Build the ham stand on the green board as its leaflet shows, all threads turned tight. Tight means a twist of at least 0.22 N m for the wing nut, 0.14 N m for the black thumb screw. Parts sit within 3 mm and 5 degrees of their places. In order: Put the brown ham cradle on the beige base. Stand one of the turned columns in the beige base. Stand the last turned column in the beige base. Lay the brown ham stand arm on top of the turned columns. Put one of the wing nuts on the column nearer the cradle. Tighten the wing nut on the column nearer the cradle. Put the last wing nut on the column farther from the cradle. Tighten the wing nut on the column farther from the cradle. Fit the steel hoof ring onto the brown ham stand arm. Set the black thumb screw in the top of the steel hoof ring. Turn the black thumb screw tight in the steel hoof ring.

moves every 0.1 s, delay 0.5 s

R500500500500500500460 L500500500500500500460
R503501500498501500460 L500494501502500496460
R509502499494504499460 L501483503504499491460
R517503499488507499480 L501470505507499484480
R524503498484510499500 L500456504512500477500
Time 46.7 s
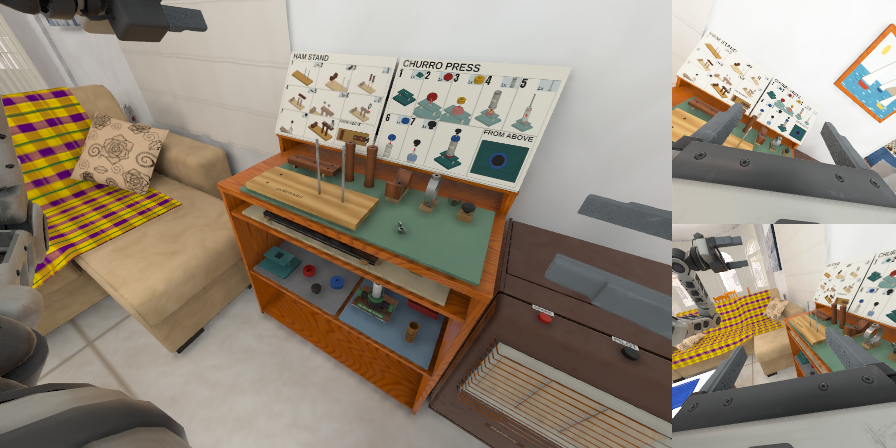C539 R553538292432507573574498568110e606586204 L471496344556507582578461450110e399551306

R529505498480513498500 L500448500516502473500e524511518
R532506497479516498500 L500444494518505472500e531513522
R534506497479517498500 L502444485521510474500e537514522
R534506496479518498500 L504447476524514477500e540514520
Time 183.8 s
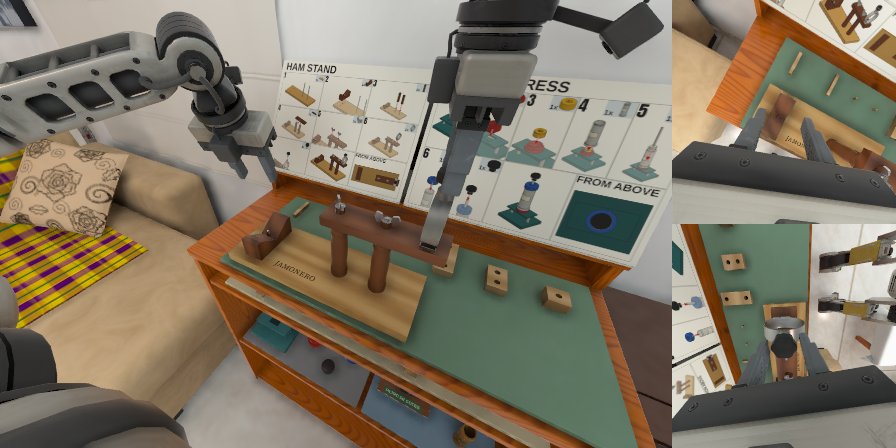C539 R535540316501600501468501405042e564477250 L465559357508591540598501478050e397526305

R500500500499442500500
R500500500500442500500e510510506
R500500500500441500500
R500500500500441500500
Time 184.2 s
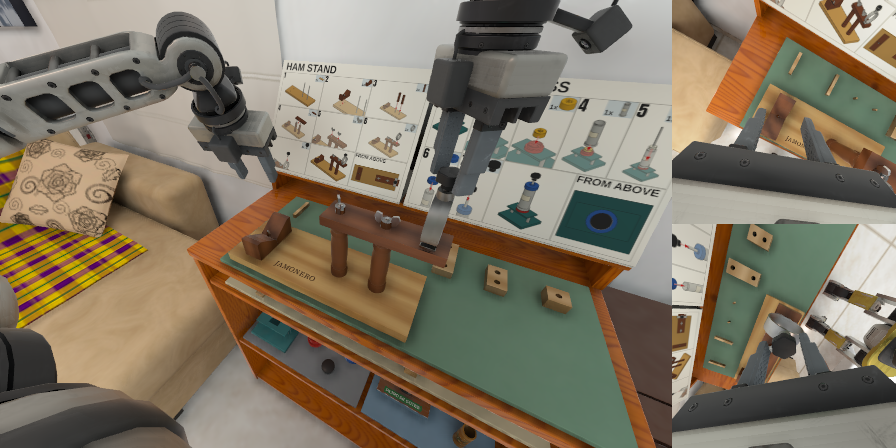C539 R535540316501600501527501404042e570480252 L465559357508591540598501478050e397526305

R500501500500442500500
R500500500500442499500
R500500500500442499500e505510505
R500500500500442500500
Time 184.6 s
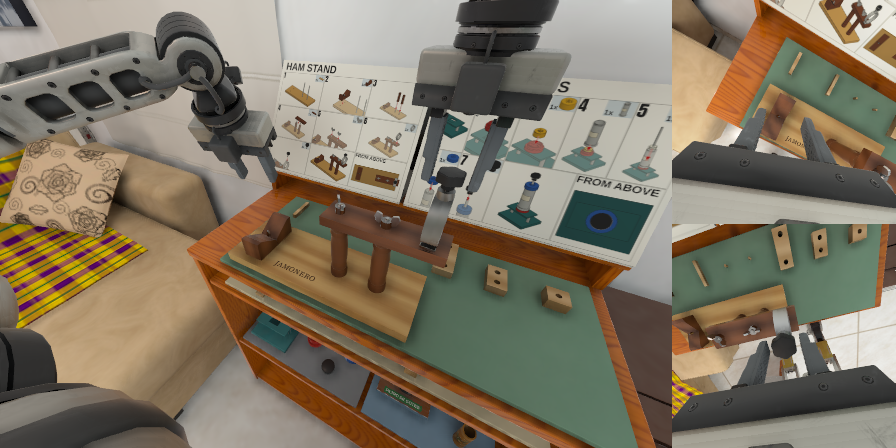C539 R535540316500600501591500459042e575486255 L465559357508591540598501478050e397525305

R500500500500442500500
R500500500500441500500
R500500500499441500500
R500500500499442499500e501508505
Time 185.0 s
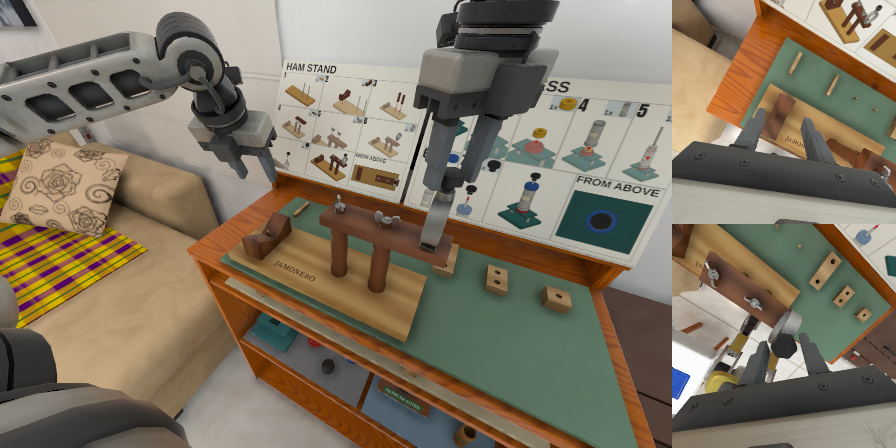C539 R535540316500600501584499554042e580492259 L465559357508591540598501478050e397526305

R500501500500442499500
R499500499500441500500
R500500500500442500500
R500500501500442500500
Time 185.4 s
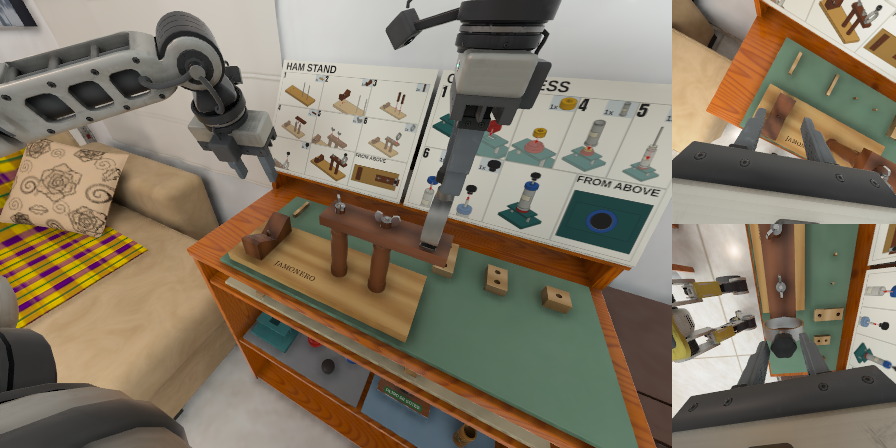C539 R535540316500600501523499597042e582496261 L465559357508591540598501478050e397525305

R500501500500442499500e499502502
R500500500500442499500e499497499
R500499500500445500500
R500500500499465500500
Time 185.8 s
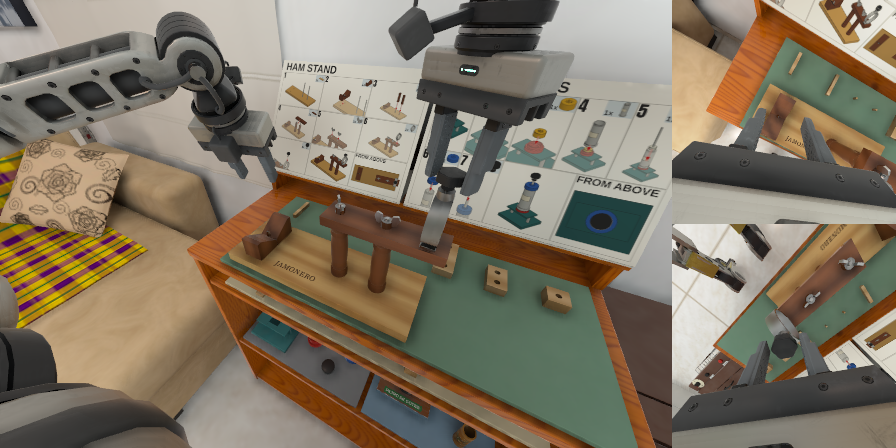C539 R535540316500600500440500580042e583501264 L465559357508591540598501478050e397525305

hold
hold
hold
R500500500500500500483
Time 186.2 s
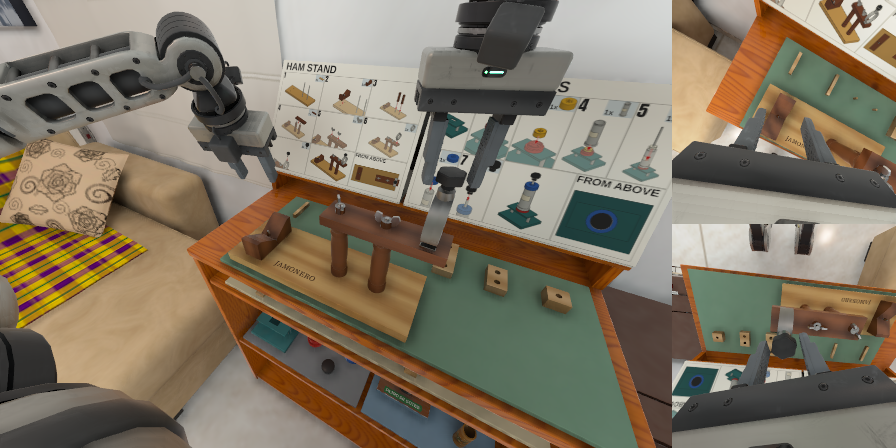C539 R535540316501600501400501496042e583503265 L465559357508591540598501478050e397526305

hold
hold
hold
R500500500500504500500
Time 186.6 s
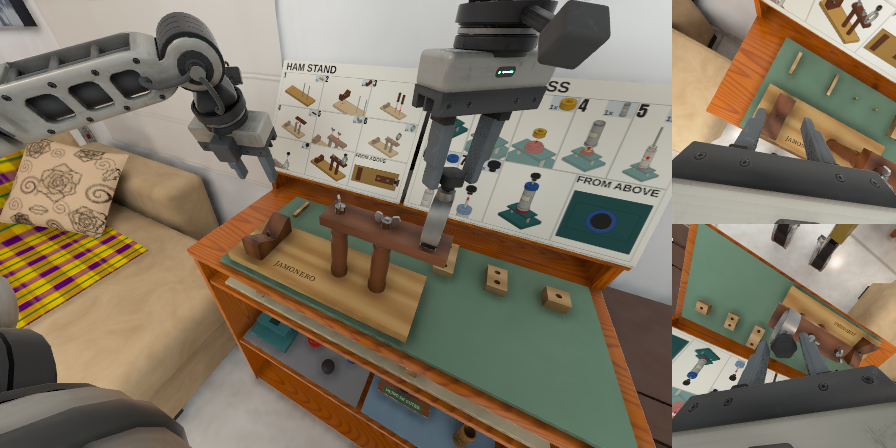C539 R535540316501600500403501475042e583504265 L465559357508591540598501478050e397526305

R500500500500525500500
R500500500501547500500e499490495
R500500500501557500500
R500500500500558500500
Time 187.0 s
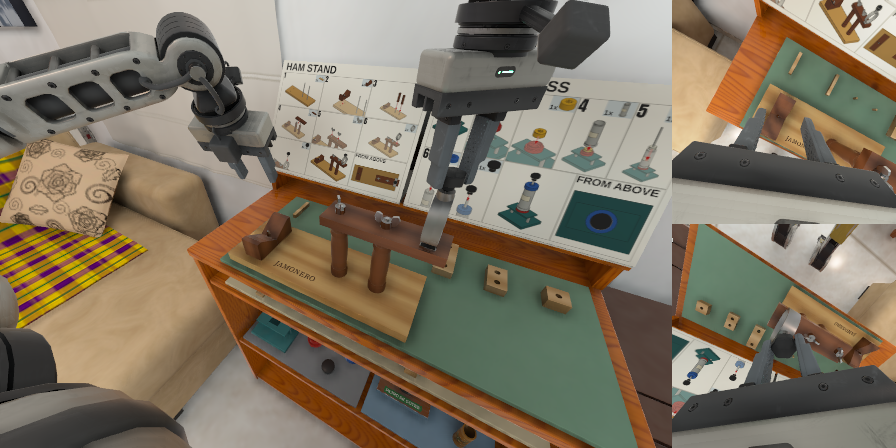C539 R535540316501600500403501475030e583504265 L465559357508591540598501478050e397526305

R500500500500559500500
R500500500500559500500e497488493
R500500500501559500500
R500500500501559500500
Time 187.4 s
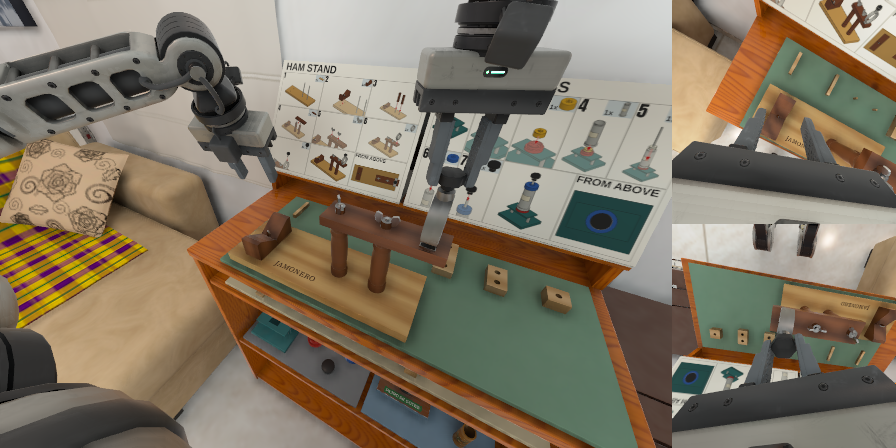C539 R535540316501600500402501522030e583502264 L465559357508591540598501478050e397526305

R500500500500559500500
R500500500500559500500e494487493
R500500500500559500500
R500500500501559500500
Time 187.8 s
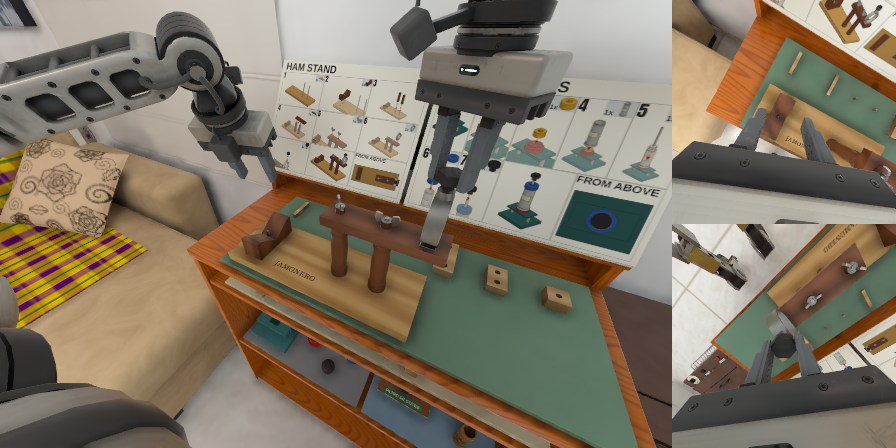C539 R535540316501600500454500589030e581497262 L465559357508591540598501478050e397525305

R500500500501559499500
R500500500500559499500e491487493
R500500500500559500500
R500500500500559500500
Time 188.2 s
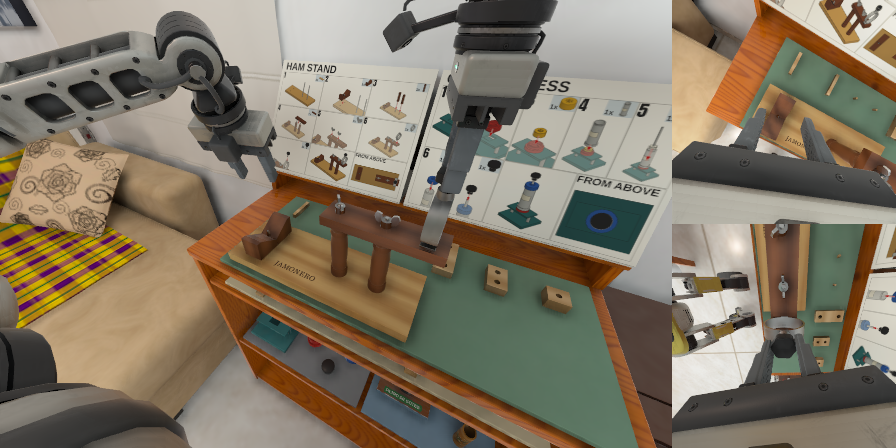C539 R535540316500600500540500592030e579493260 L465559357508591540598501478050e397525305

R500500500500559500500e487487492
R500500500500559499500
R500500500500559499500
R500500500500559500500
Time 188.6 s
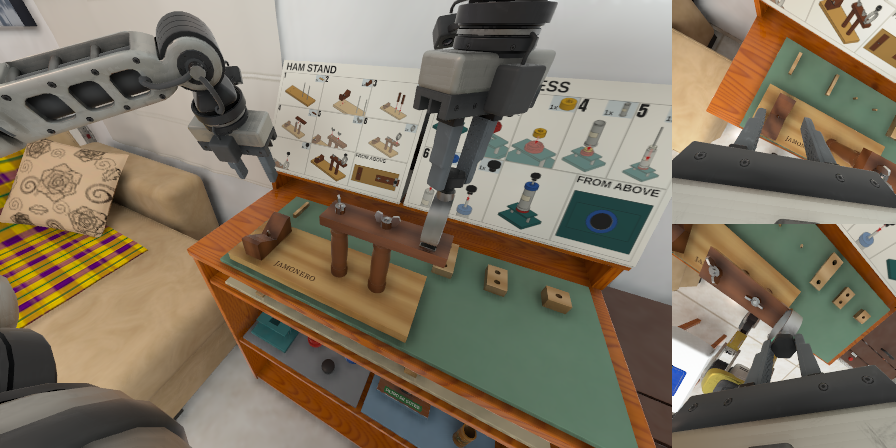C539 R535540316500600500596500527030e576488257 L465559357508591540598501478050e397526305

R500500500500559500500
R500500500500559499500
R500500500500559499500e492495496
R500500500500555500500e497498498
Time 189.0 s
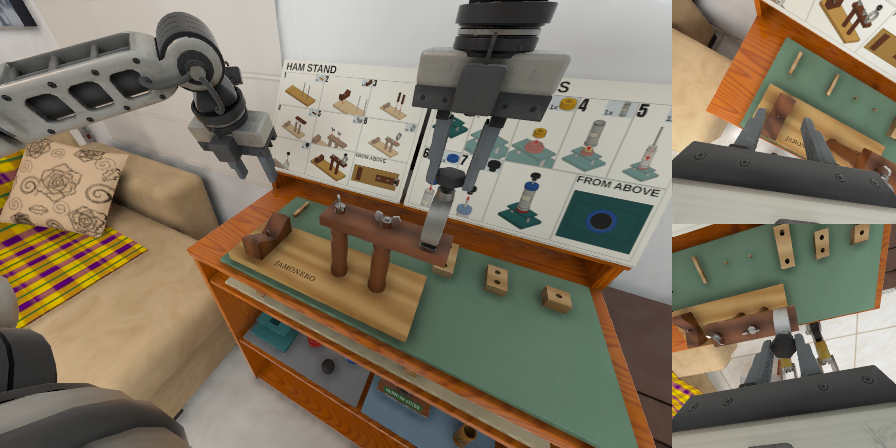C539 R535540316500600500582500443030e571482254 L465559357508591540598501478050e397526305

R501500500500534500500
R500500500500513500500
hold
hold
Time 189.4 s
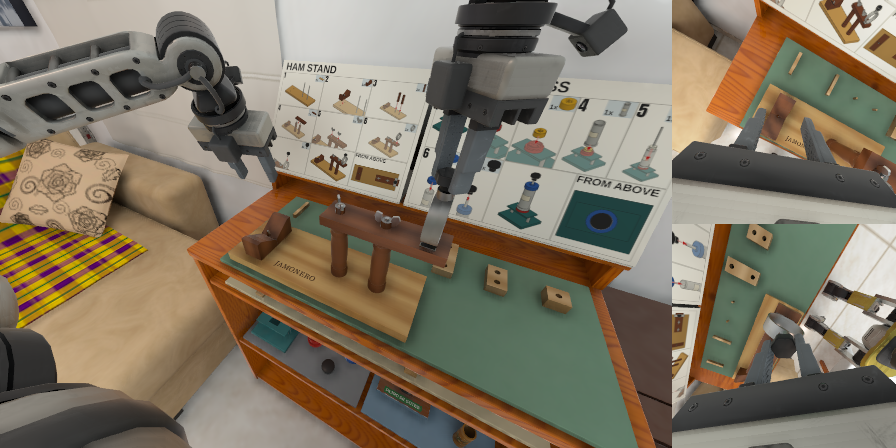C539 R535540316501600500496500400030e565478250 L465559357508591540598501478050e397525305

R500500500500496500512
R500500500500490500500
R500500500500472500500
R500500500500453500500
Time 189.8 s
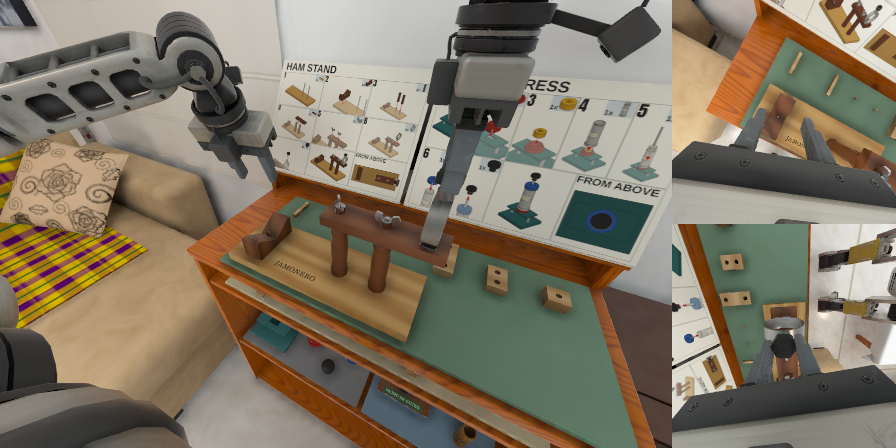C539 R535540316500600500466500406030e564477250 L465559357508591540598501478050e397525305

R501500500500443500500
R500500500500442500500
R500500500500442500500
R500500500500442499500
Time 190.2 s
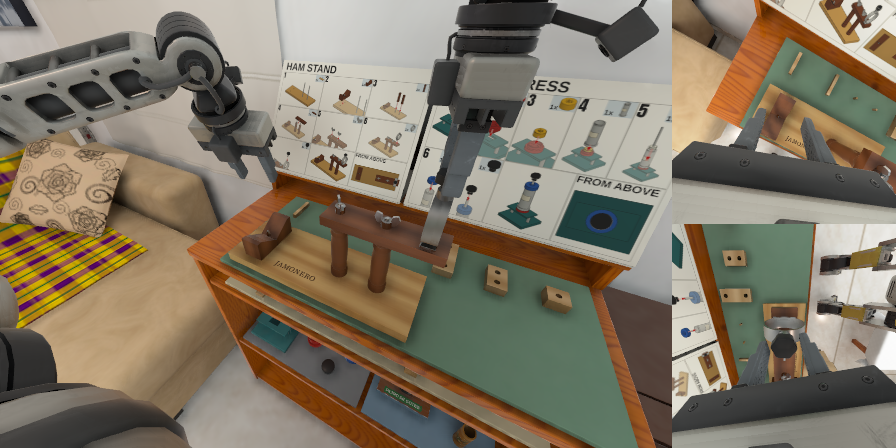C539 R535540316500600500477501403042e565477250 L465559357508591540598501478050e397525305

R500500500500442499500
R500500500500442500500e509511506
R500500500500442500500
R500500500500441500500
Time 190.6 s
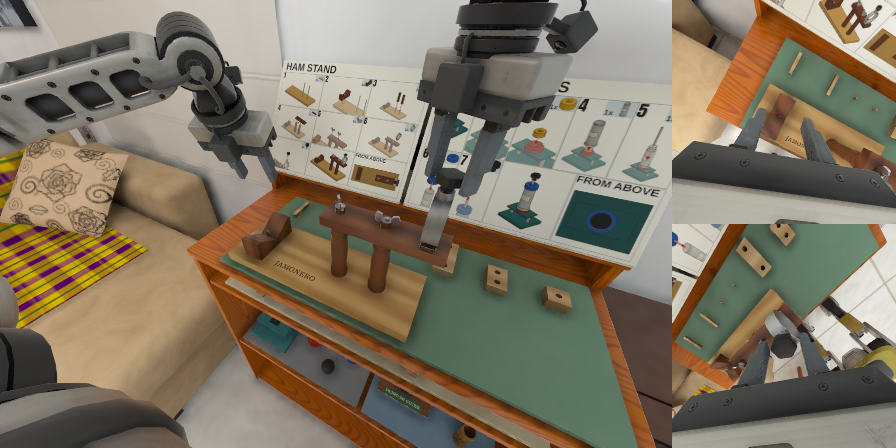C539 R535540316500600500557500418042e571482253 L465559357508591540598501478050e397525305

R500500500499441500500
R500500500499442500500e505510506
R500500500500442500500
R500500499500442500500
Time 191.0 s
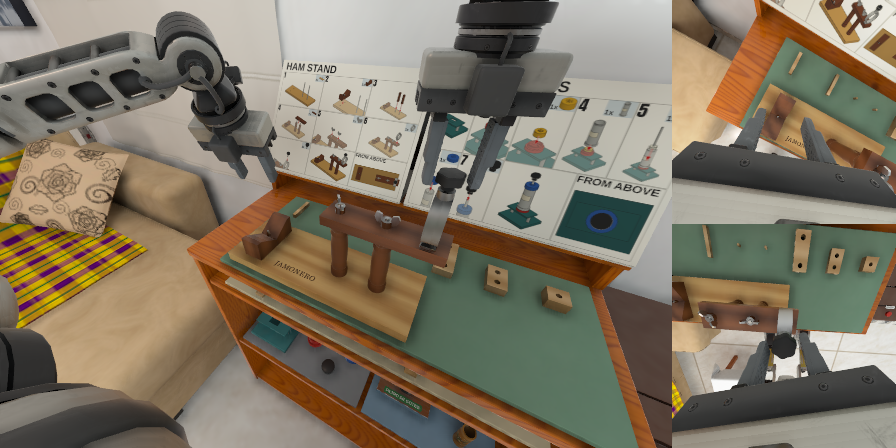C539 R535540316500600501600500491042e576487256 L465559357508591540598501478050e397525305

R500501500500442500500
R500501500500442500500
R500500500500441500500
R500500500500441500500e502508504
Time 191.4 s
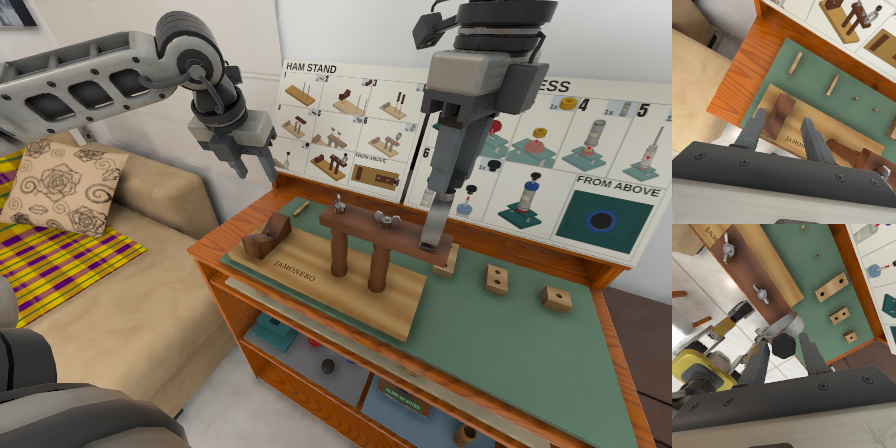C539 R535540316500600500571500571042e579493259 L465559357508591540598501478050e397526305

R500500500500442500500
R500500500500442500500
R500500500500442499500
R500500500500442499500e499502502
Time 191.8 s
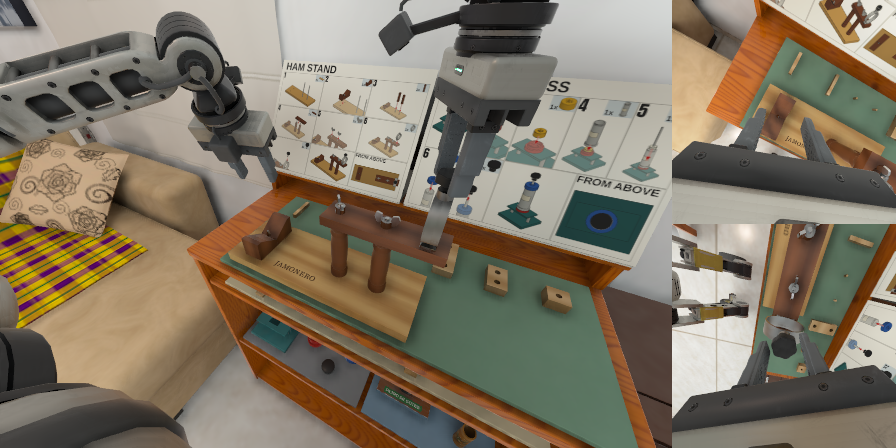C539 R535540316500600500491500600042e582498262 L465559357508591540598501478050e397525305

R499500500500441500500e499497499
R500500500500445500500
R500500500500466500500
R500500500500488500500
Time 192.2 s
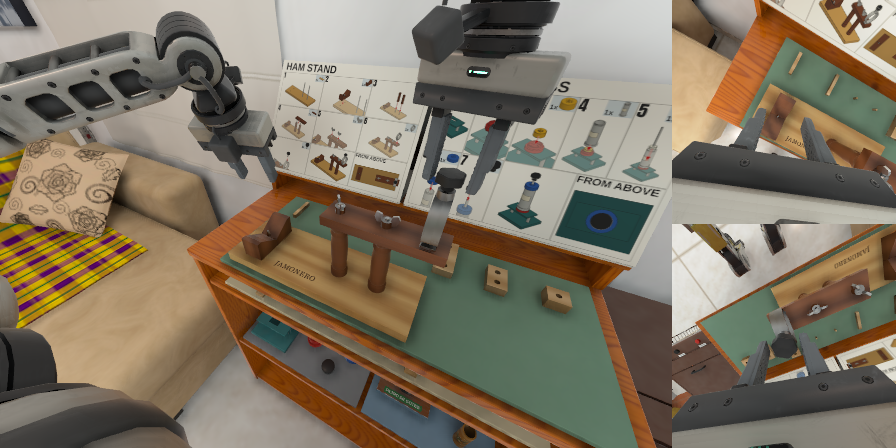C539 R535540316500600500412500548042e583503265 L465559357508591540598501478050e397525305

R500500500
hold
R500500500500500500483
hold
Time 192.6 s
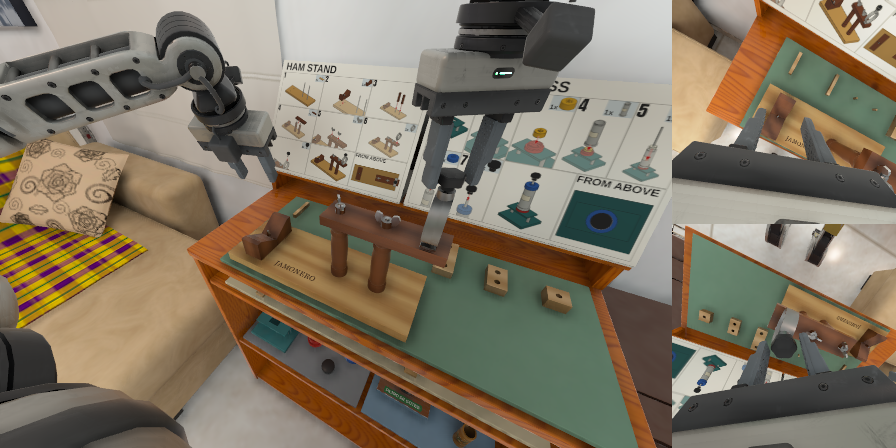C539 R535540316500600501402500480042e583503265 L465559357508591540598501478050e397525305

hold
hold
R500500500500504500500
R500500500500525500500
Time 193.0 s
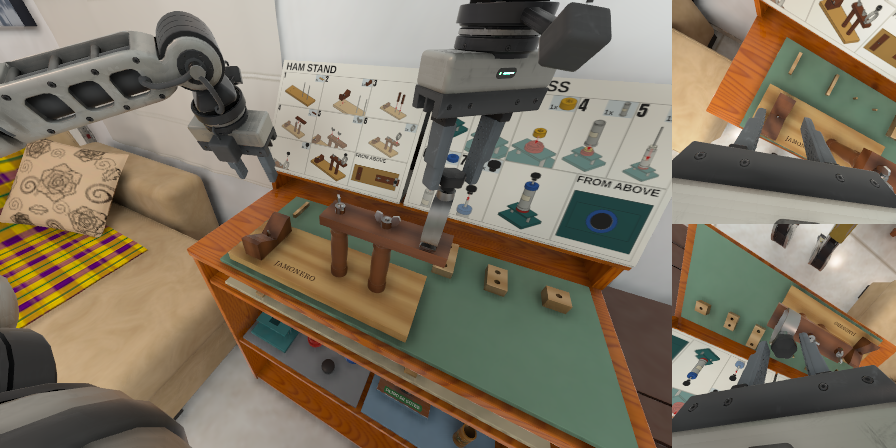C539 R535540316500600501403500475041e583504265 L465559357508591540598501478050e397525305

R500500500500547500500
R500500500500557501500e499490495
R500500500500559501500
R500500500500559501500
R500500500500559500500
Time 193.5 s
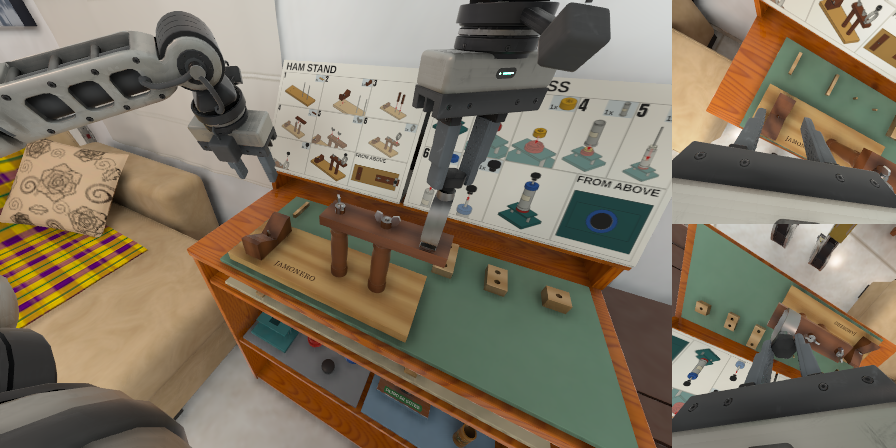C539 R535540316500600501403500477030e583504265 L465559357508591540598501478050e397525305

R500500500500559500500e496488494
R500500500500559501500
R500500500500559501500
R500500500500559500500e495487493
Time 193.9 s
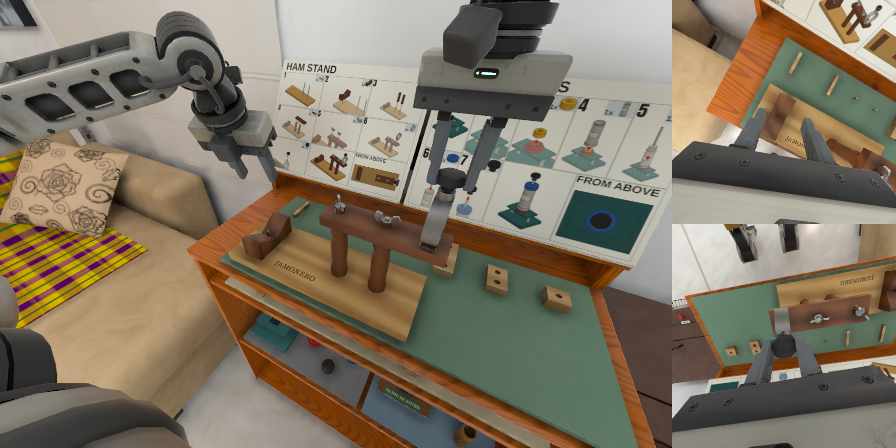C539 R535540316500600500421500561030e582499263 L465559357508591540598501478050e397525305

R500500500500559500500
R500500500501559500500
R500500500501559500500
R500500501500559500500e489486492
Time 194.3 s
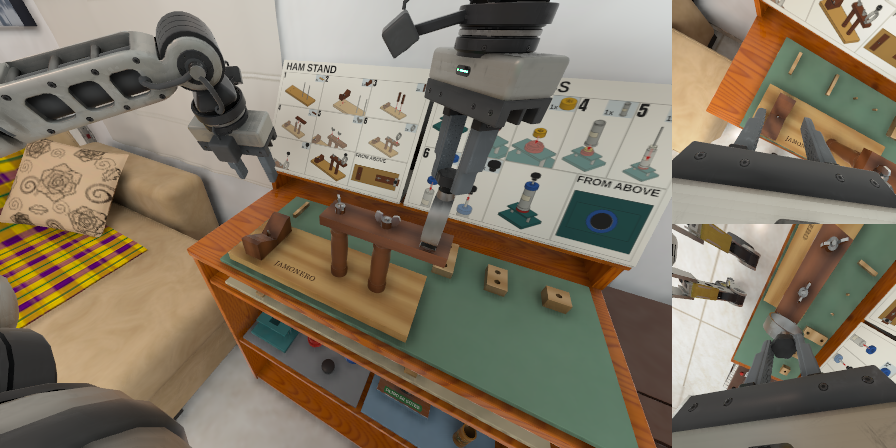C539 R535540316500600500486500599030e581495261 L465559357508591540598501478050e397525305

R500501501500559500500
R500500500500559500500
R500500500500559500500
R500500500500559500500
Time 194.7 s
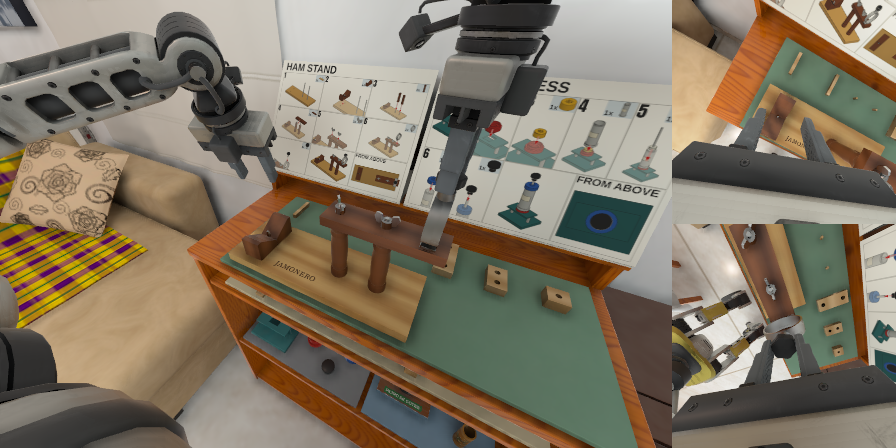C539 R535540316499600501568500573030e579491258 L465559357508591540598501478050e397526305

R500500500500559500500e484486492
R500500500500559500500
R500500500500559500500
R500500500500558500500
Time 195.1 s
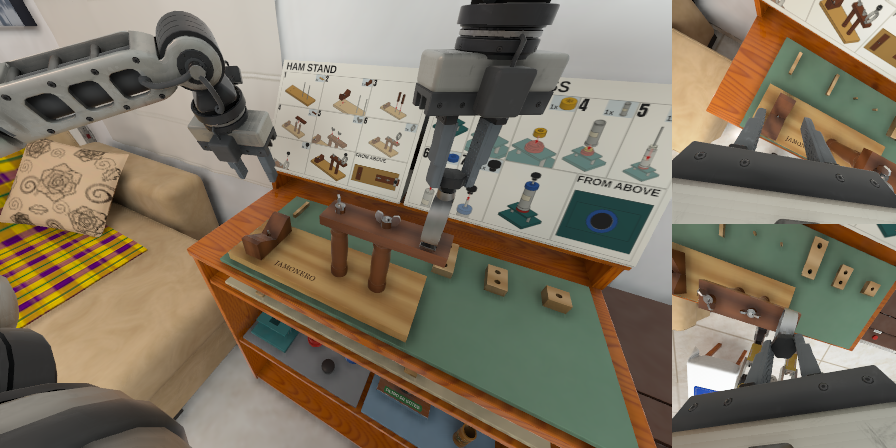C539 R535540316500600501600500494030e575485255 L465559357508591540598501478050e397525305

R500500500500559500500e493497498
R500500500500555500500e499500500
R500500500500535500500
R500500500500515500500
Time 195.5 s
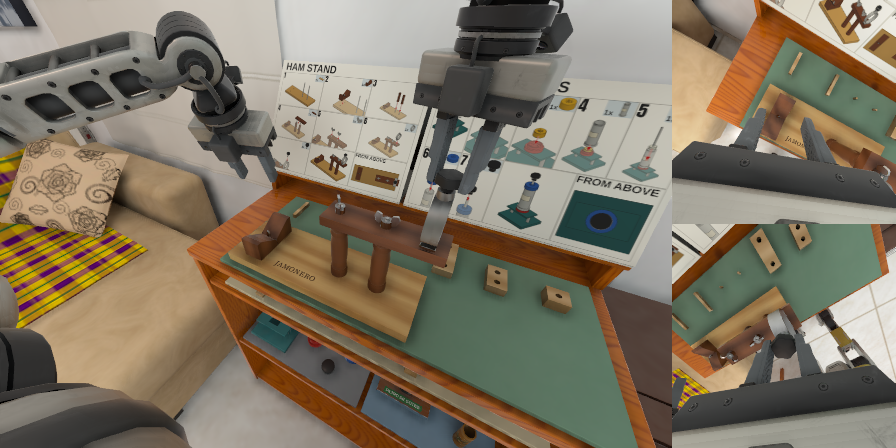C539 R535540316500600501558501419030e569480252 L465559357508591540598501478050e397525305

hold
hold
R500500500500501500520
hold
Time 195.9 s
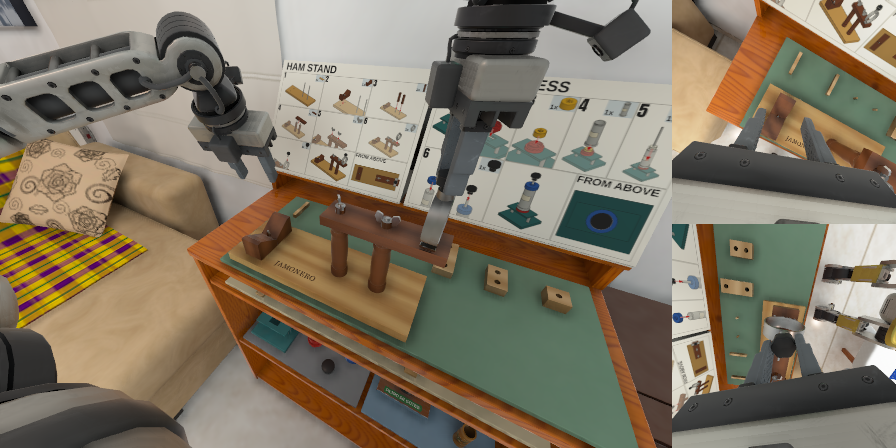C539 R535540316501600501479501402031e565478250 L465559357508591540598501478050e397525305

hold
hold
R500499500
R500492500
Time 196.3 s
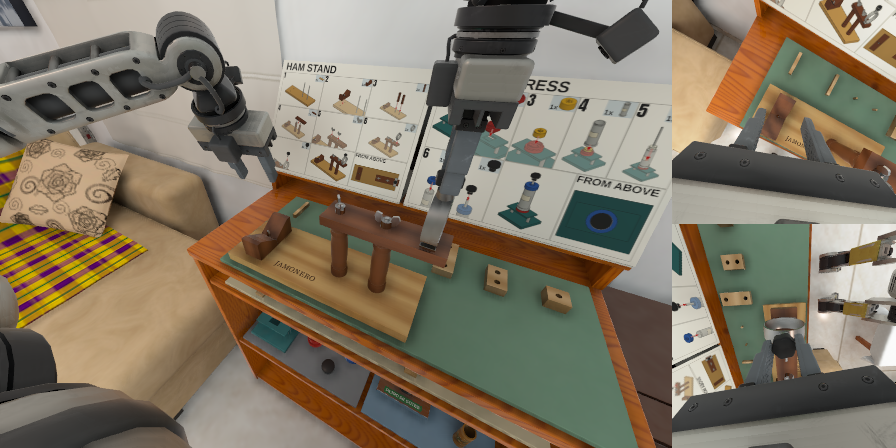C539 R535540316501600500467501406030e564477250 L465559357508591540598501478050e397525305

R500482500500499500500
R502475499502493499500
R507475498503486497500
R519485493504480494500
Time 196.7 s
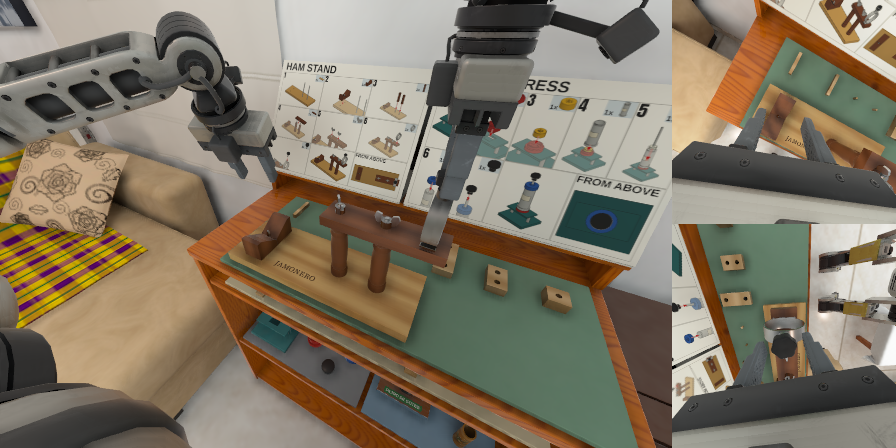C539 R535540316501600500466501406050e564477250 L465559357508591540598501478050e397525305

R530498489505476493500
R535504487505473492500e533497478
R536504486505473491500e537502480
R535504486504474490500
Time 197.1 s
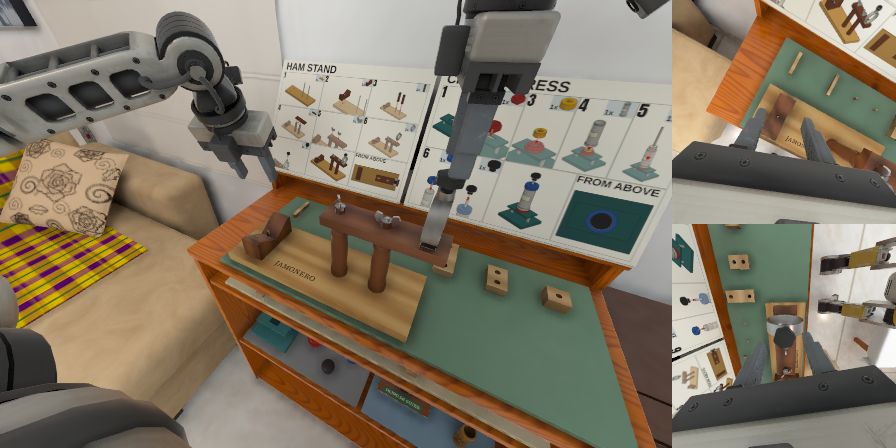C539 R536532316502600502473503404050e564476249 L465559357508591540598501478050e397525305

R535504487503474489500
R536504487502474488500
R535504486502475488500
R533504487501477489500e530512479
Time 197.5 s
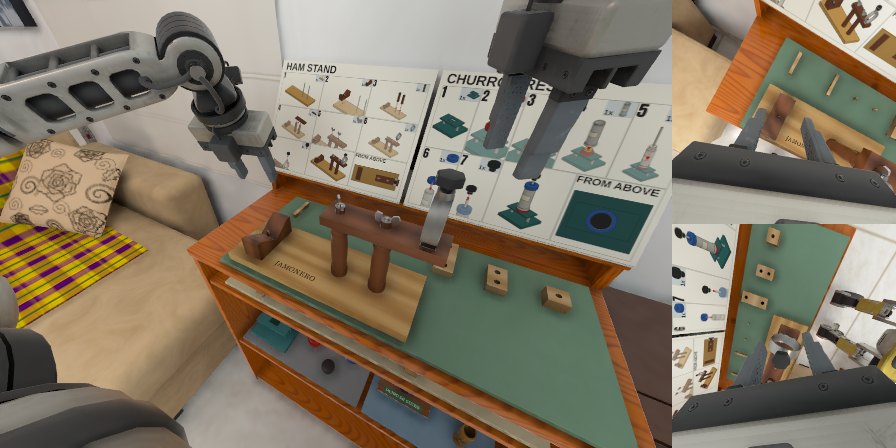C539 R549531311510599512511511401050e573474241 L465559357508591540598501478050e397525305

R529503488500479489500e529515483
R523503492500484491500e520511486
R515502494500490494500
R507501497500495497500
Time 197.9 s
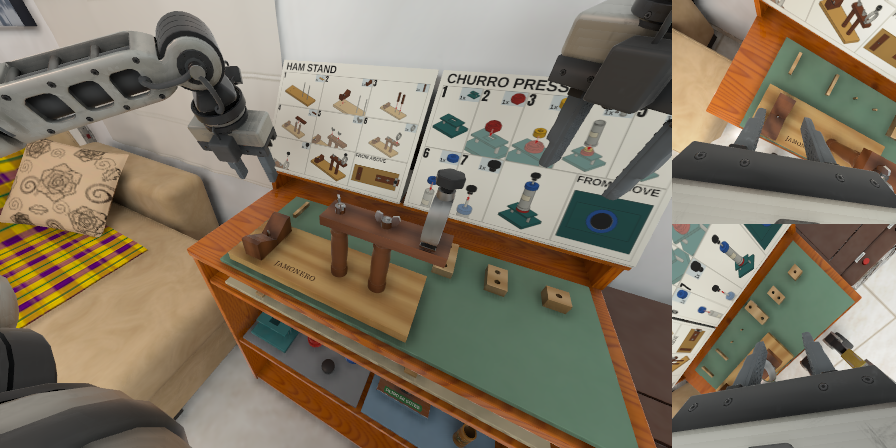C539 R564533305520595522550510414050e587475231 L465559357508591540598501478050e397525305

hold
hold
hold
hold
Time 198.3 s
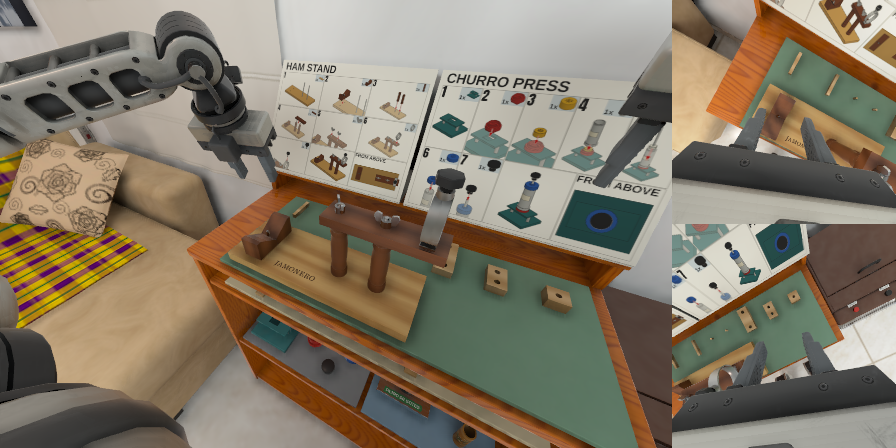C539 R576534300526592530573501432050e599481222 L465559357508591540598501478050e397525305

hold
hold
hold
hold
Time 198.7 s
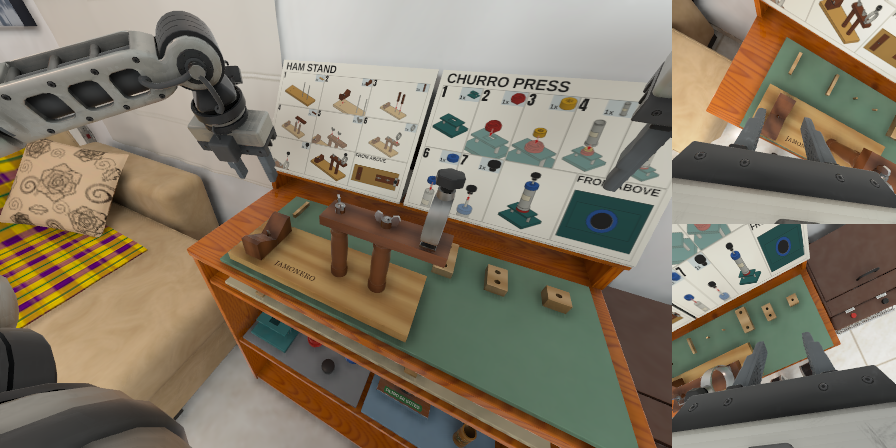C539 R577534300527591530574501433050e599481221 L465559357508591540598501478050e397525305

hold
hold
hold
hold
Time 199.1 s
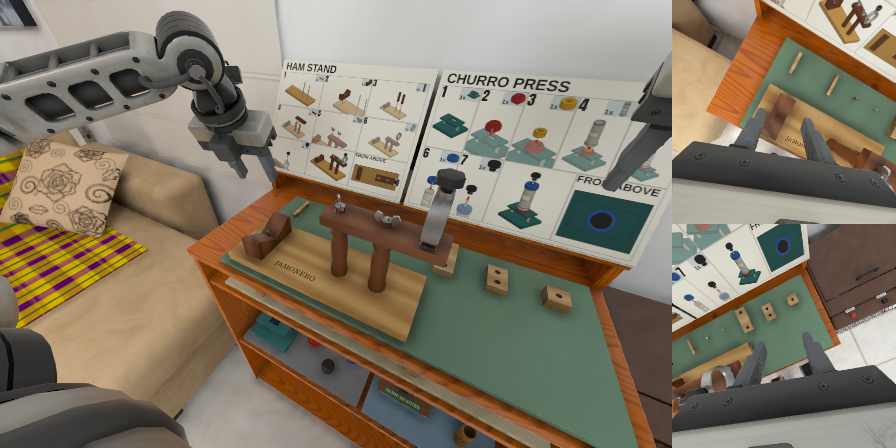C539 R577534300527591530574501433050e599481221 L465559357508591540598501478050e397525305

hold
hold
hold
hold
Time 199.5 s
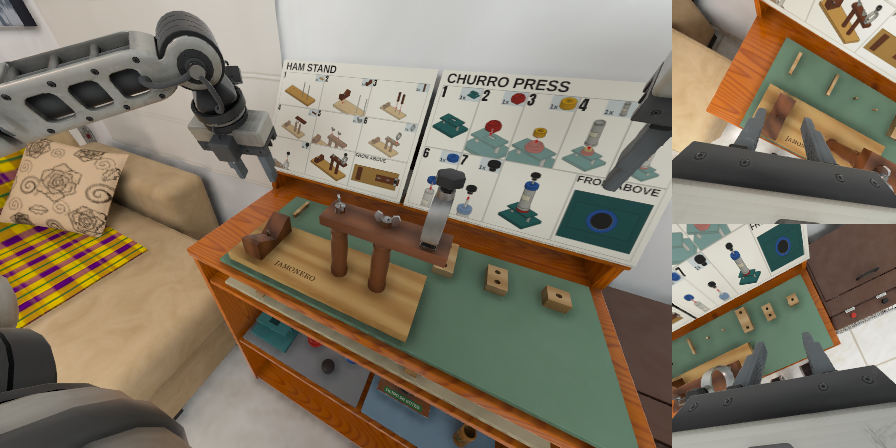C539 R577534300527591530574501433050e599481221 L465559357508591540598501478050e397525305

done
